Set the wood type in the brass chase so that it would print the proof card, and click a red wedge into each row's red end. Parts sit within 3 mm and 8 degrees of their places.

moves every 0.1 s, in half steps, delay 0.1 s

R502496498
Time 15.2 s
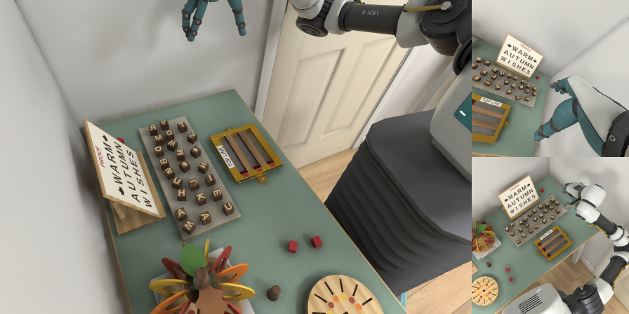C551 R496577399500600500405500470096t515488623i521606624m504606625r487607622l472604602e563582447

Rm500498500
Ri498500500m500481499r500489501l500498501
Ri496500500m500456485r500458494l502476507
Ri495500500m502445462r502437467l506446496
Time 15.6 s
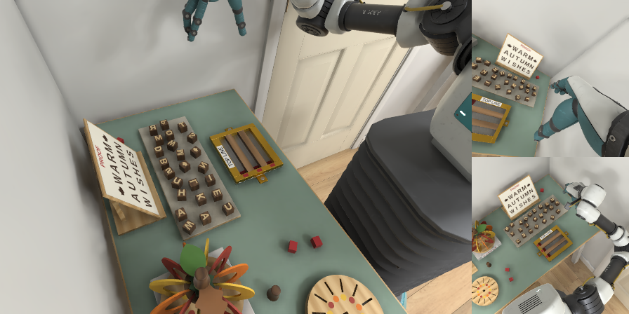C551 R496577399500600500405500470096t515488623i520606624m504594625r487600622l472602603e563582447

Rm502458456r503449447l507439468
Ri498500500m502482469r502476456l505461455
Rr501496479l501489465
Rm500499494l500501483
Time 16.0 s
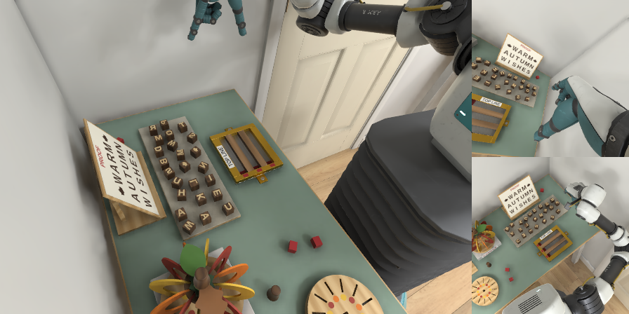C551 R496577399500600500405500470072t515488623i516604624m506544580r490540572l479538570e563582447

Rt500501500i500499500m500500495r500501495
R484492499500502502500t500511501i500489501l501500497
R458488503500504502500t500514501i500488501
R439488502500504500500t500515501i500485501
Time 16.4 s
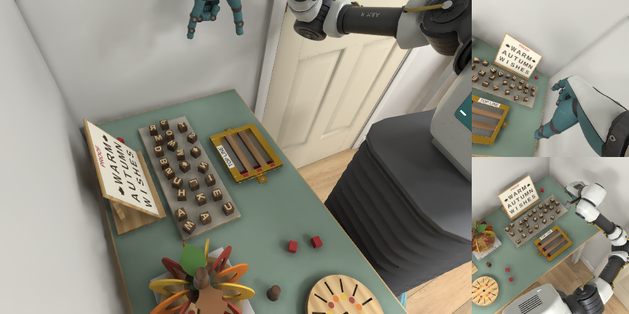C551 R494576400499600500404499471062t515494624i516598625m506544575r490540566l479539560e562584445

R433492504500504500500t500513500i500486500
R440494506502504500500t500513500i500487500
R464498505t500513500i500488500
R490500500t500512500i500488500
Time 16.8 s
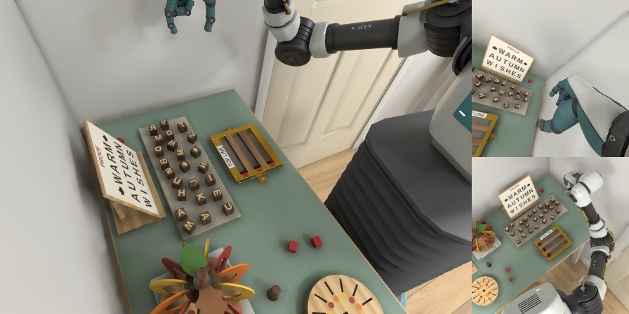C551 R480575401500600499404500473037t515511624i516581625m506544574r490540566l479539560e548592424

Rt500510500i500488500
Rt500509500i500495500
Rt500502500i499496500
Rt500503500
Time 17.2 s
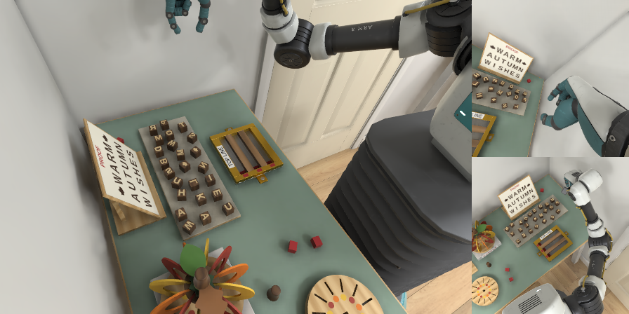C551 R480576401500600500404500474019t515523624i516570625m506544574r490540566l479539560e547592422

Rt500503499i500495499l500500499
Rt501517496i502483495m500500498r500500498l500500498
Rt500505499i500494499m500500499r500500499l500500499
R506494499t501513497i502488497m500500498r500500498l500500498
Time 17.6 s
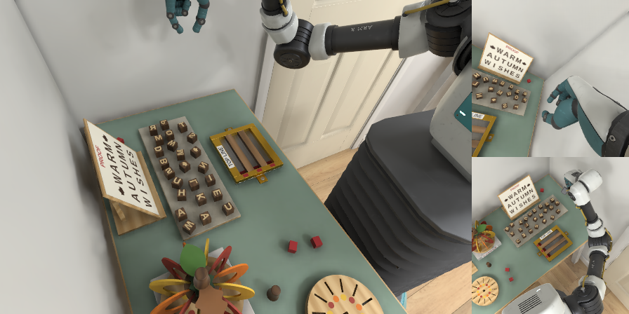C551 R480576401500600500404500474004t516532623i516559623m506544573r490540565l479539559e547592422

R505492497t500492502i499510503m500500501r500500501l500500501
hold
Rt499490502m500500502
Rt499496501
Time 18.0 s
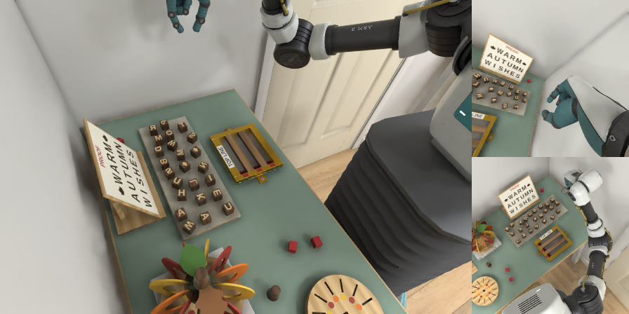C551 R480575401500600500404500474012t516528624i516565625m506544574r490540566l478539559e546592422

hold
B500500501
B498498509
B496495522
B493492536
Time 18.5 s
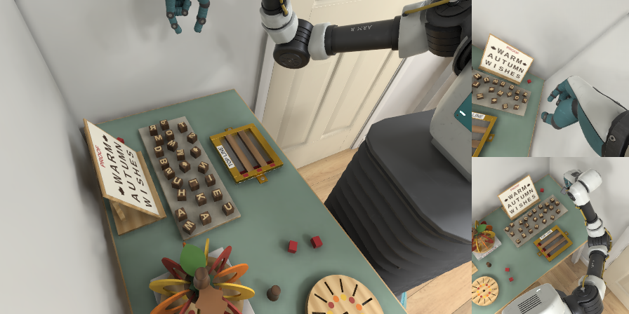C551 R480575400500600500404500473015t515526625i515567626m506544574r490540566l478539559e546592421

B490490549
B488487559
B488485566
B487484571
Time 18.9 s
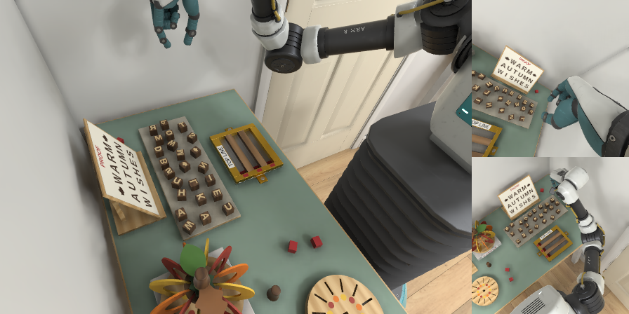C551 R476575383500600500409500460015t515526625i515567626m506544574r490540566l478539559e538592414

B486484572
B487485569
B488486564
B490488556
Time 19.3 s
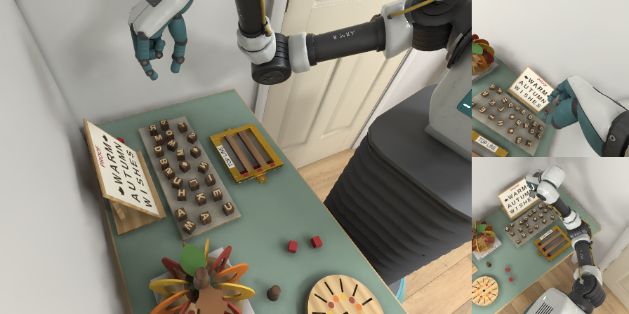C551 R474575357500600500419500441015t515526625i515567626m506544574r490540566l478539559e528592400

B492490545
B494493532
B496497518
hold
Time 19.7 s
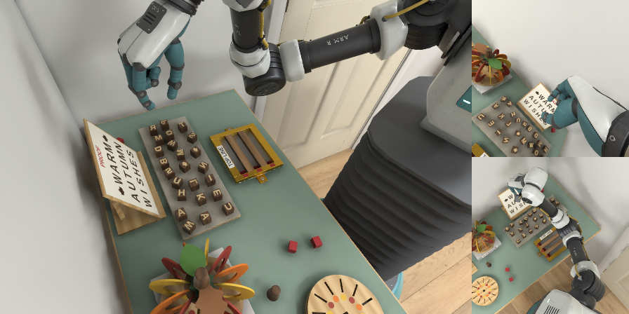C551 R476575340500600500429500430015t515526625i515567626m506544574r490540566l478539559e524592390

hold
hold
hold
hold
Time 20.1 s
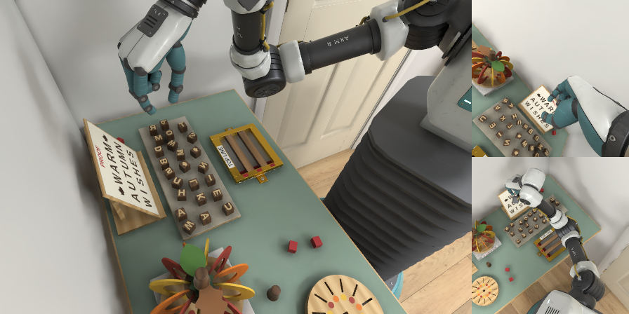C551 R477575338500600500430500429015t515526625i515567626m506544574r490540566l478539559e524592389

hold
hold
hold
R504490499
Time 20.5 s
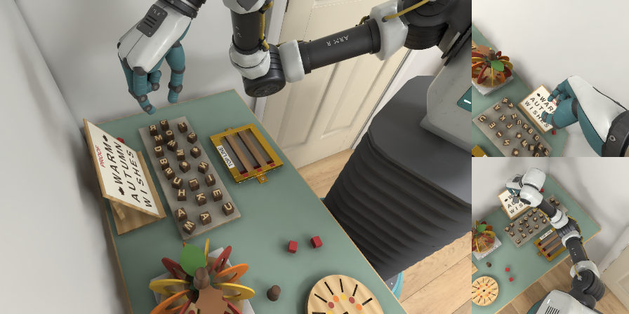C551 R476575338500600500429500429015t515526625i515567626m506544574r490540566l478539559e524592389

R504478501e503482504
R504464501e505466503
R504450501e508454500
R504446499e507452494
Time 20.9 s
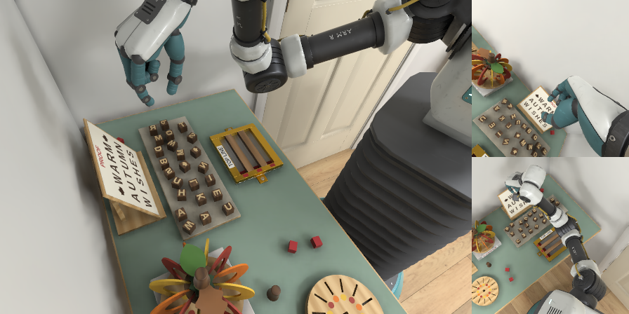C551 R477570339500600500429500429015t515526625i515567626m506544574r490540566l478539559e524588389

R502438500e506446489
R502444498e505448493
R504452497e506454499
R502452500e507454503
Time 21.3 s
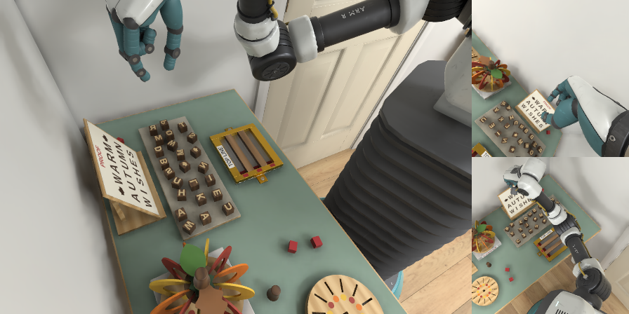C551 R477558338500600500430500429015t515526625i515567626m506544574r490540566l478539559e525577386

R502452500e507454503
R504450499e504452501
R504452499e505454503
R502454500e505454505
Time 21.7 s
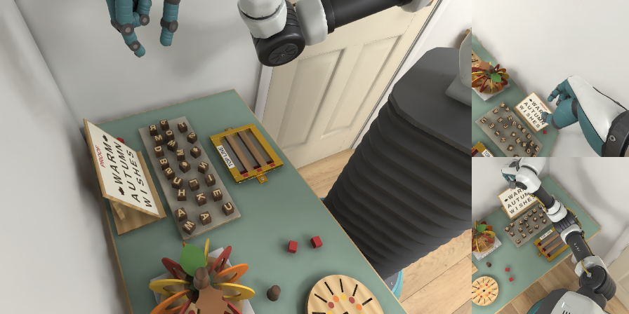C551 R477549338500600500429500429015t515526625i515567626m506544574r490540566l478539559e527567385

R502454500e505454505
R504452499e503454505
R504454499e503456505
R504456497e503458505
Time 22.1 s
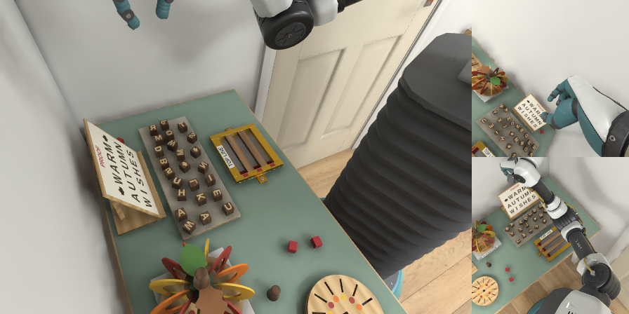C551 R476539339500600500429500429015t515526625i515567626m506544574r490540566l478539559e528557384

R504462497e504460509
R502470500e505468513
R502484502e502482512
hold
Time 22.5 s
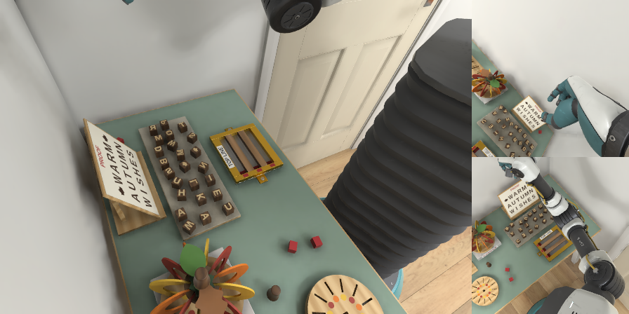C551 R476533338500600500429500429015t515526625i515567626m506544574r490540566l478539559e529549385

hold
R504494499
hold
hold
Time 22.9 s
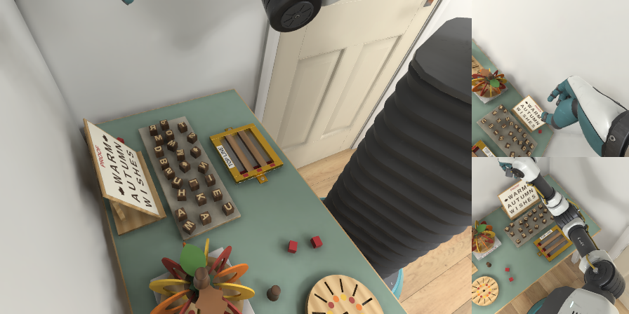C551 R476533338500600500429500429015t515526625i515567626m506544574r490540566l478539559e529549385

R504520507
R504552518500502500500
R502588528500504500500
R501610535500506500500
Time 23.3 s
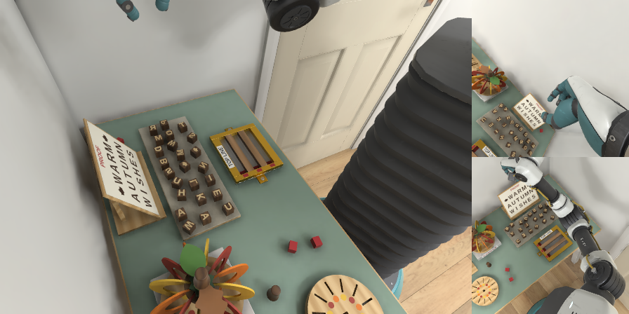C551 R476541341500600500429500430015t515526625i515567626m506544574r490540566l478539559e530552391

R501624536
R501624535498504500500
R503624534498506500500
R501624535
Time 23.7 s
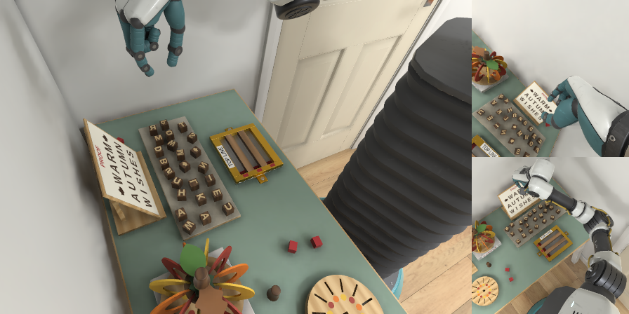C551 R476567348500600500426500432015t515526625i515567626m506544574r490540566l478539559e537558416

R501624535500504500500
R499626535500506500500
R501628535
R501622533500504502500
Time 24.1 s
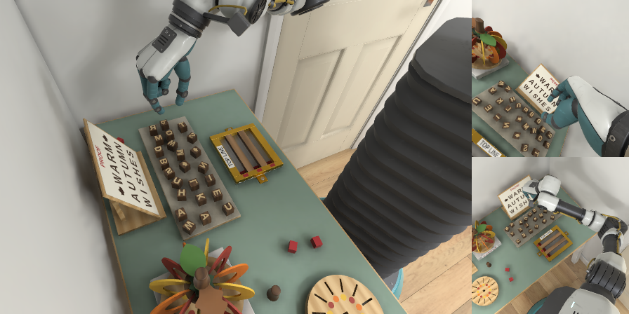C551 R476594356501600500424500435015t515526625i515567626m506544574r490540566l478539559e547561429

R501592526500504502500
R501554516
R501524506500502500500
R502510502
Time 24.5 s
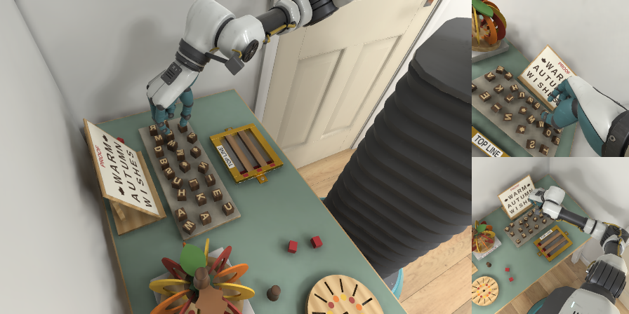C551 R475612361500600500423500437015t515526625i515567626m506544574r490540566l478539559e554568430

hold
hold
hold
R502496498
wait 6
R500498498
hold
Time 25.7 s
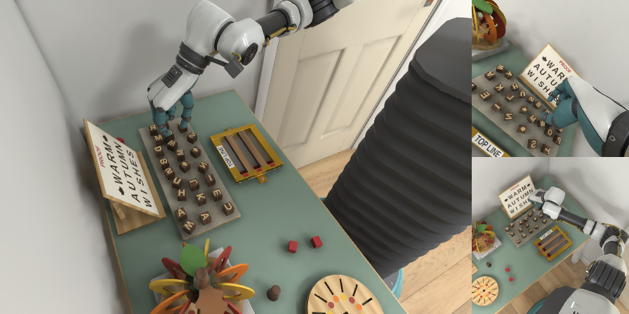C551 R475613361500600500422500437015t515526625i515567626m506544574r490540566l478539559e555568430

hold
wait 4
R496516489
R489540476
R484568462
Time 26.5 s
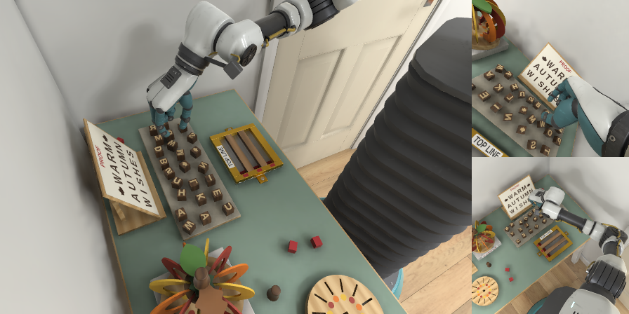C551 R475614360500600500422500437015t515526625i515567626m506544574r490540566l478539559e555570427

R481582455
R486568460
R490540471
R495518487
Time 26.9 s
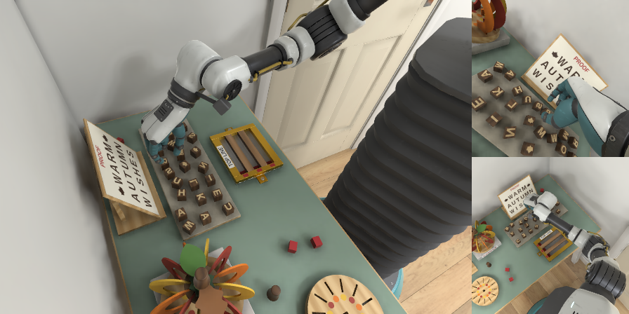C551 R471630352501600500422500437015t515526625i515567626m506544574r490540566l478539559e558579410

R502508498
R504502501
hold
hold
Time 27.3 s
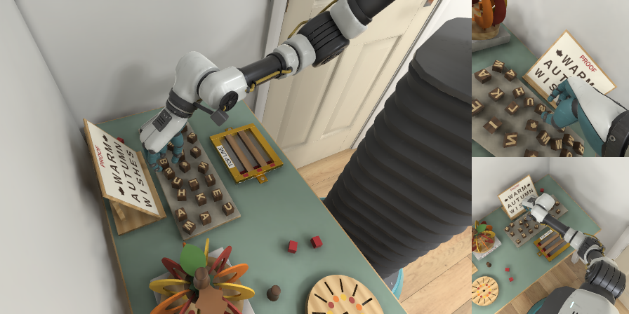C551 R470633351500600500422500437015t515526625i515567626m506544574r490540566l478539559e558580407

hold
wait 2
R502506500t500502500i499498500
R502516500
R502522500i500499500
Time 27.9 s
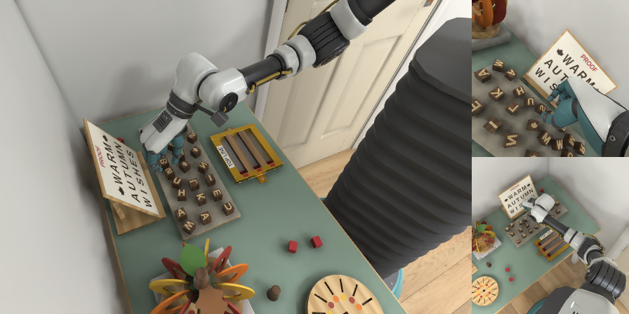C551 R470634351500600500422500437014t515527625i515566626m506544574r490540566l478539559e558580406

R502522500
R504516499
R504508499
R502502500
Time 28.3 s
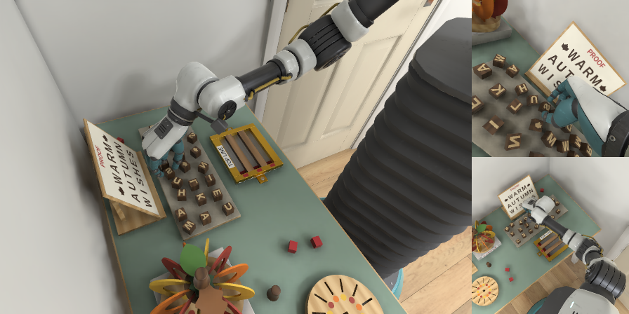C551 R470639351500600500422500437012t515528625i515566626m506544574r490540566l478539559e559581404

hold
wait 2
Rt500505500i500494500
R502498500
Rt500505500i500494500
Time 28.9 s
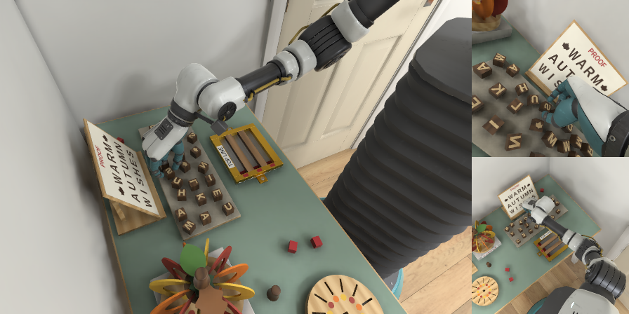C551 R470639351500600500422500437011t515529625i515565626m506544574r490540566l478539559e559581404

Rt500503499i500497499
Rt501508498i501493498m500500498r500500499l501500499
Rt501512496i502488496m500500497r500500497l501500497
Rt501513496i502487496
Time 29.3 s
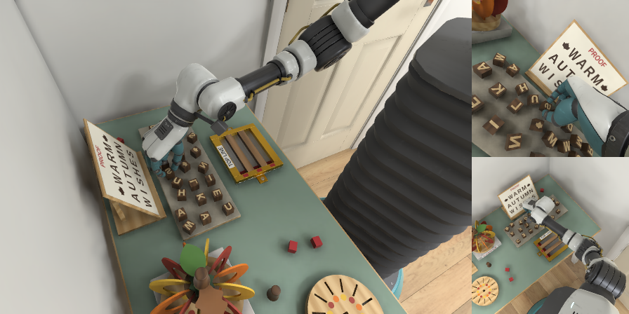C551 R470639351500600500422500437007t515531625i515562626m506544574r490540565l479539559e559581404

R502490500t501514496i502487496m500500497r500500497
R502478500t501513496m500500497r500500497l501500498
R502466500m500500497l501500498
R504458499m500500497r500500497l500500498
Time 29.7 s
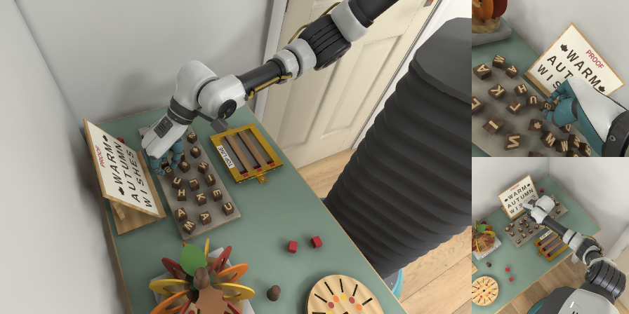C551 R470637351500600500422500437006t515532624i515561626m506544570r490540562l479539556e558581405

R513460505500510500500m500500497r500500497l500500498
R528468515500524500500
R546480525500540500500i502486496m500500497r500501498l500501498
R564490534500556500500
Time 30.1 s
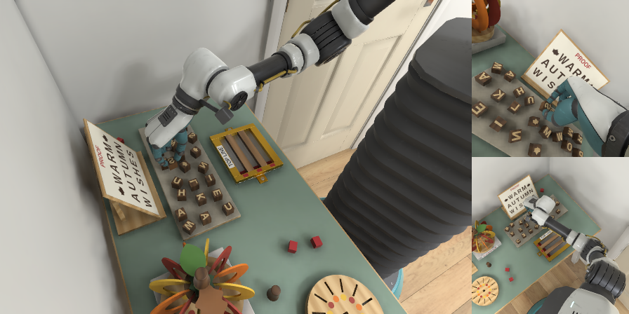C551 R474630353500600500416500446006t515532624i515561626m506544567r490540559l479539553e560581409

R576496540500568500500
R578498541500570500500m500501498r500501499l500501499
R578498541502570500500
R576498542502570500500
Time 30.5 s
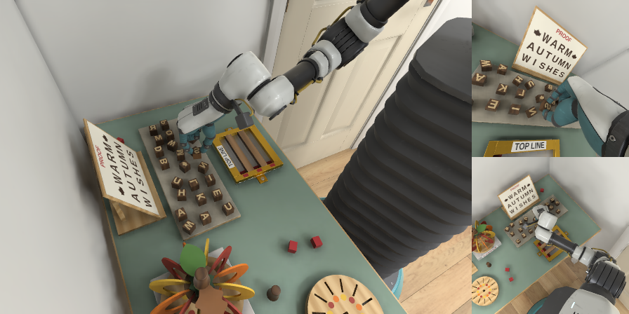C551 R489629361500600499400500491007t515532624i515561626m506545564r490541557l478541552e574586415

R576498542502572500500m500500499r499501499l500501499
R576500540502570500500
R577500539502570498500
R577500539500570498500
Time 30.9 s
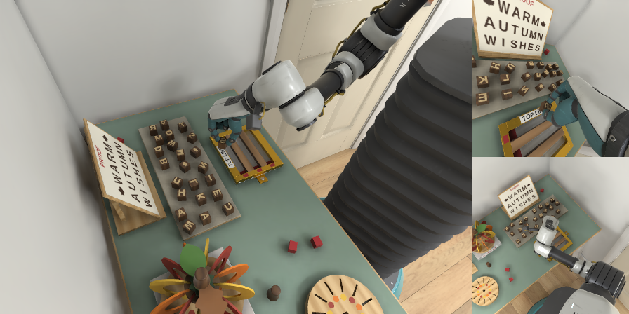C551 R505629370499600500409499541007t515532624i515561626m506545563r490542556l478542551e587590413

R576502540502570498500
R576504540502570500500
R566508533502560500500
R550516524502544498500
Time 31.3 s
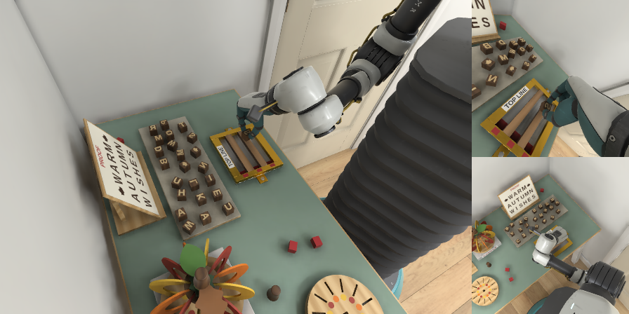C551 R520630379499600500440499580007t515532624i515561626m506545563r490542556l478542551e597592409

R531518514502528498500
R513514505
R504506499
R502502498500500498500
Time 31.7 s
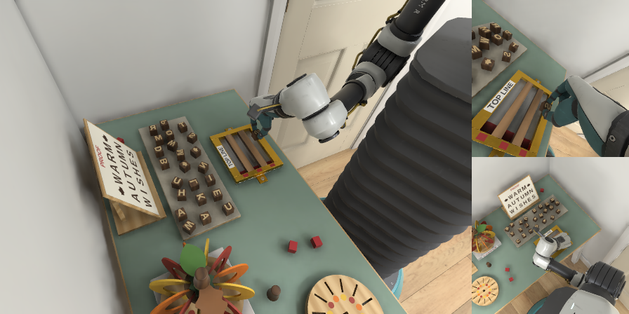C551 R525633382499600500454499589007t515532624i515561626m506545563r490542556l478542551e601592409

hold
hold
R500496498
hold
hold
R500498498
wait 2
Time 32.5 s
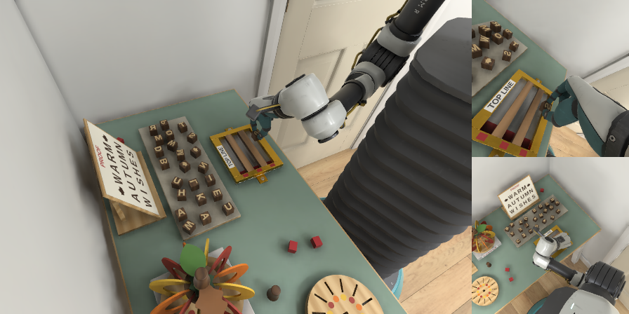C551 R525634382500600500454500589007t515532624i515561626m506545563r490542556l478542551e600592409

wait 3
R502498498502500502500
R505500495505500505500
R507502494506500507500
R505502495
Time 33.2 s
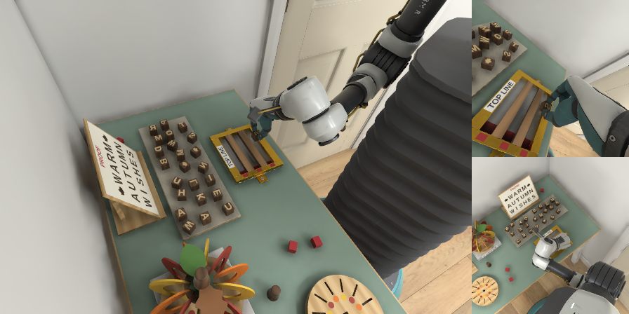C551 R526634382498600502454497589007t515532624i515561626m506545563r490542556l478542551e601593407

R504504497
R502508500
R500510500
R500510498
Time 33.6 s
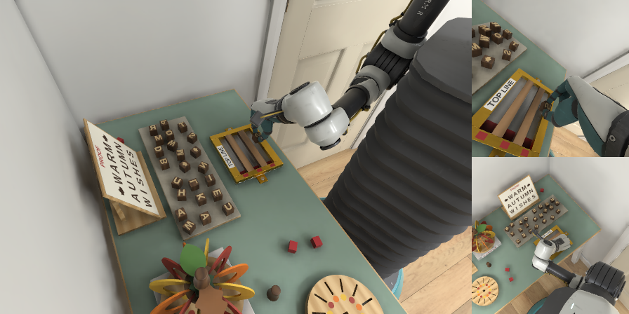C551 R526636382497600503454496589007t515532624i515561626m506545563r490542556l478542551e603593406

R502510498
R502510498
R502508498
R502508498
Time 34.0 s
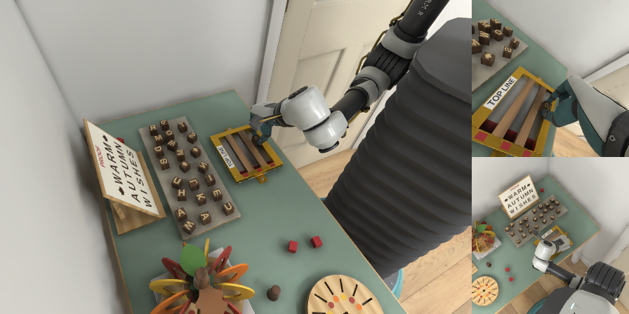C551 R526638382497600503454496589007t515532624i515561626m506545563r490542556l478542551e603593406

R502510498
R502508500
hold
hold
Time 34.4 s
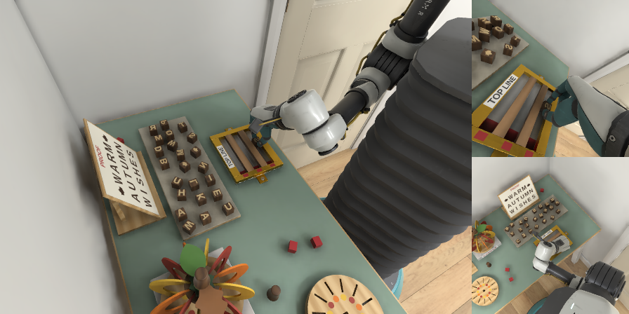C551 R526640382497600503454496589007t515532624i515561626m506545563r490542556l478542551e603593406

hold
R500498498t500506499i501493498
Rt500501500i500499500
Rt500498500i500502500
Rt500496500i499504500
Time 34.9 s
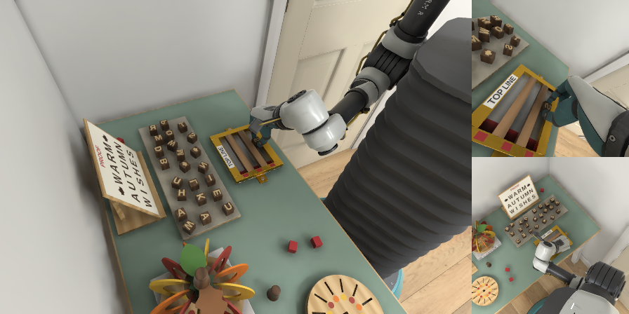C551 R526640382497600503454496589008t515530625i515562626m506545563r490542556l478542551e603593406

Rt500494499i499507499m500500502r500499502l500499501
Rm500501504r501497503l501498505
Rt500499500i500503500m500499504r500499506l500499503
R502494498m500498507l501499506
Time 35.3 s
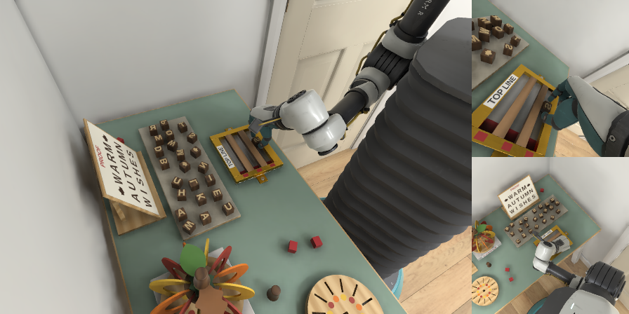C551 R526640382497600503454496589017t515525624i514569625m507545566r490540559l478540554e603593406

R502480498m500499506r500499503
R491466496500496500500m500501504r500500502l501499504
R463460489494490499500i500499499m500500502r500500502
R428462478488482502500m500500502r500500502
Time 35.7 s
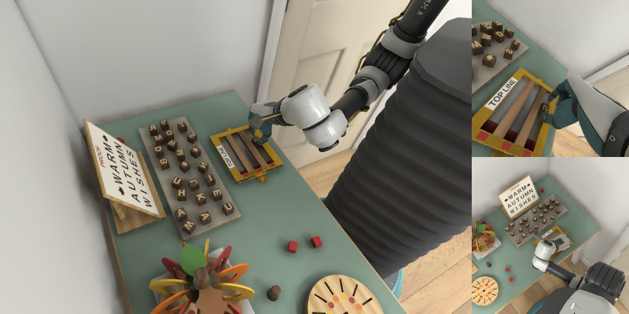C551 R525636381497600502452496588016t515526624i515569626m507544572r490540563l479539559e603593406

R396474470489472506500r500500502
R378486464490468510500m500500502
R376494462490466512500
R386498464490468512500
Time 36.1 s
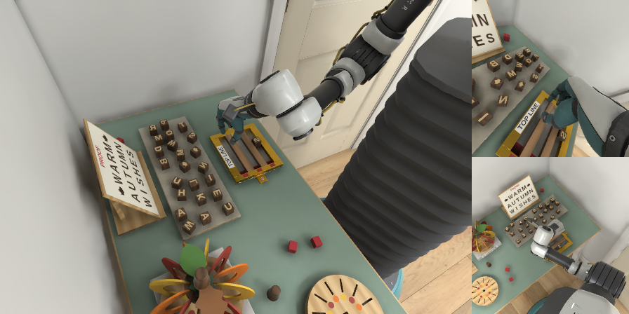C551 R502632375493599493436501577015t515526624i515568625m507544574r490540565l479539559e588591408

R413498473494476509500
R445500483495486507500
R476502493
R496504499498498502500
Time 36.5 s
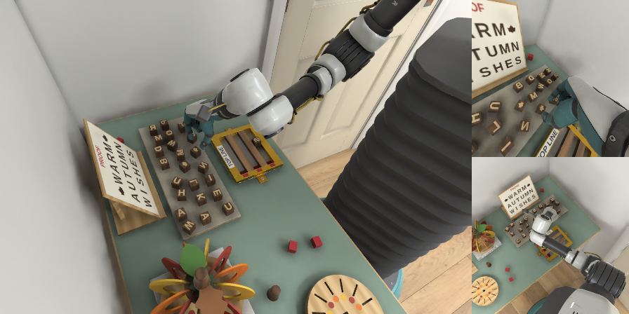C551 R486632370489599487425500566015t515526624i515568625m507544574r490540565l479539559e576589407

hold
R504498499
hold
hold
hold
